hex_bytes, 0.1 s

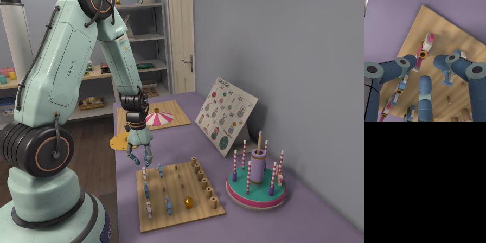R -181 522 773, 0 100 -1, 98 0 22, 26, tips 0 -21 147, 18 11 147, -18 10 147. Base. Camera 616, -2 42 91, 100 5 0

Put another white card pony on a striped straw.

8017FE833800800800D20800800800800800800800800800800800800
